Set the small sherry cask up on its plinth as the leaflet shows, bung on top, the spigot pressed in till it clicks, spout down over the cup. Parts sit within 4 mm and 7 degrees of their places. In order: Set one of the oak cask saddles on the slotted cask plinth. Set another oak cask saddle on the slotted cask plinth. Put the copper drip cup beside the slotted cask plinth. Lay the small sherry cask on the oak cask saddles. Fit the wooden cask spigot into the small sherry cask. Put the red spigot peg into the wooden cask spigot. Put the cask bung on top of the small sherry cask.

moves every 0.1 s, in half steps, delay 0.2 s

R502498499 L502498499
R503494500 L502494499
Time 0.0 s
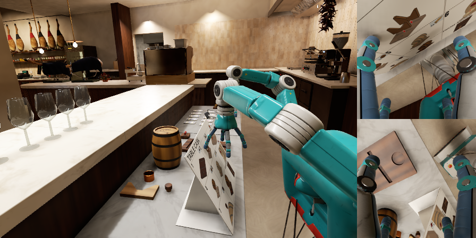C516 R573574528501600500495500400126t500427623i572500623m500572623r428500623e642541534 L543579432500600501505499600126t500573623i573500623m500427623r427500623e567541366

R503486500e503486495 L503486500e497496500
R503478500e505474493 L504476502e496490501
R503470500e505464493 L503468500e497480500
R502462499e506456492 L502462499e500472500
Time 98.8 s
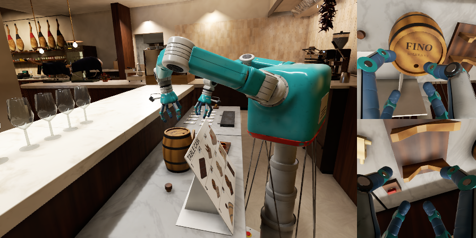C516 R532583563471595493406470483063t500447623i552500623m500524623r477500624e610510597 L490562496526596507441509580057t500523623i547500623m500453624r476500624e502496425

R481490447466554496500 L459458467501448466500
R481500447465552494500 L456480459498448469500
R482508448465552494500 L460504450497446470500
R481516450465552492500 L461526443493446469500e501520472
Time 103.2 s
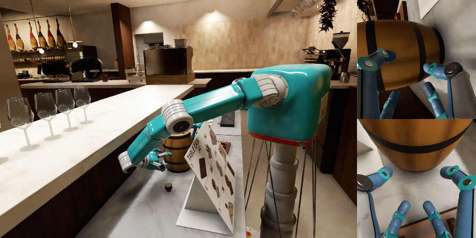C516 R516612520462579451478543587063t500447623i552500623m500524623r477500624e599550580 L477615476557537573539566436057t500523623i547500623m500453624r476500624e499546421

Re512534495
hold
hold
hold
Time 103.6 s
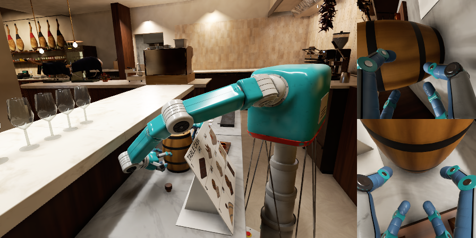C516 R516612520462579451478544587063t500447623i552500623m500524623r477500624e601557579 L477615476557537573539566436057t500523623i547500623m500453624r476500624e499547421

R499512496 L503510503
R496528493500500497500 L505524509
R493536490 L507530513500498500500
R491536487 L507528513
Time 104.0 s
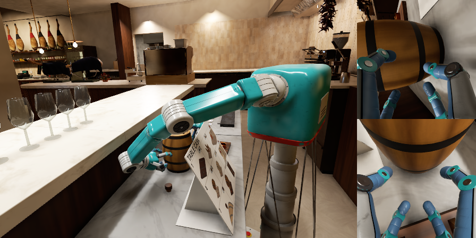C516 R516614519462579451478544587063t500447623i552500623m500524623r477500624e600558577 L478616477557537573539566436057t500523623i547500623m500453624r476500624e499549423

R489528485 L509518513
R489514485 L512508513
R489504485 L512502513
R491500487 L513500518
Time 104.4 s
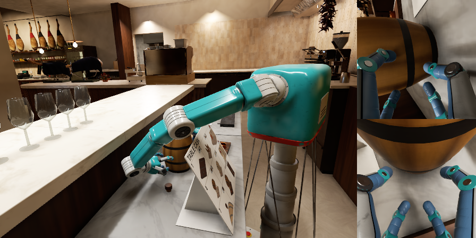C516 R514621517463579451479544587063t500447623i552500623m500524623r477500624e599561570 L479622479557537573540566436057t500523623i547500623m500453624r476500624e500553425

R489496483i501500500 L515500522499500501500
R488496478t500498501i502500500 L517500525i500500501m500501500
R487496477t500500502
Rt500501502
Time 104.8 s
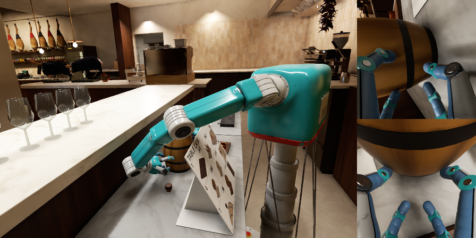C516 R513622516463579451478543587063t500447623i552500623m500524623r477500624e598562568 L480622480557538573540565436057t500523623i547500621m500453623r476500624e500552424

hold
Rt500499501i502500501 Li500500501
R488494475 L516498523
R488484475 L516488523
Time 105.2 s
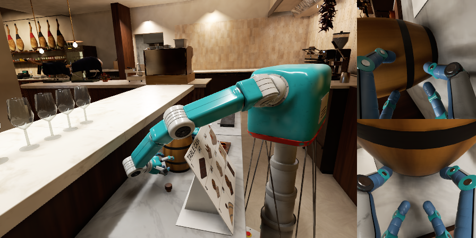C516 R513622516464579450477544587063t500447624i552500623m500524623r477500624e598562568 L480622480557537574540565436057t500523623i547500621m500453623r476500624e500552424

R488470475 L516476523
R488454475 L516460523
R491436476498502504500t500499499i501500500 L519450523500502503500
R494424479498502507500t500497497i501500499e489460518 L519440526501504504500
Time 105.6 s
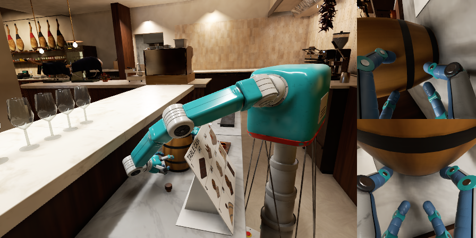C516 R512621517464580452479543588062t500448624i552500624m500524623r477500624e598560569 L479619480556537574541565436058t500523623i546500621m500452622r476500624e499548422

R494418481498500510500t500498497 L520432531501504507500
R495412486500500511500t500495498 L520424533502504509500
R499408487501500513500t500494500 L524416535504504510500
R500408492501500516500t500497501 L525414539505504514500
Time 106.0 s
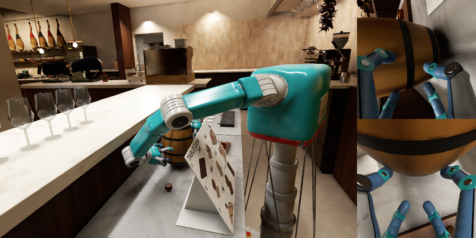C516 R512609518461580454478541589062t500448622i553500623m500524623r477500624e598553577 L479607481555538574539567437057t500523623i547500621m500452622r476500624e498536416

R502410496501500518500 L525416545505502517500
R501412501502498520500 L526418549505502517500
R504418502502498520500e509458530 L529424552506504519500
R504428502502498520500 L529432549506502519500
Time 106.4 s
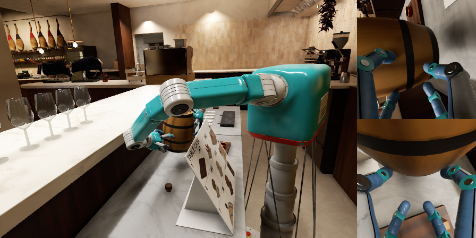C516 R514594522453577457475535590062t500448622i552500622m500524623r477500624e601545586 L481591486551540576532573439058t500523623i546500620m500452622r476500624e500524410

R503438497501498518500 L528444545504502516500
R500454489 L525466536501502510500
L522484526
L519494521500500503500
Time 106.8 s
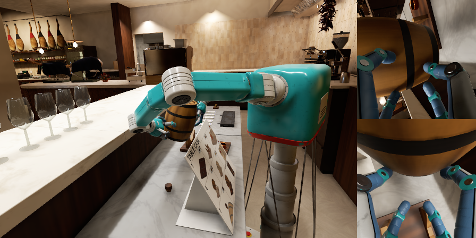C516 R516584528445574460472528592063t500447622i552500622m500524623r477500624e605540592 L483579491548543577523578442057t500523623i547500620m500452622r476500624e502518407

hold
hold
R500466489499498514500 L525478536501500510500
R508456506502498523500 L532462552505500520500
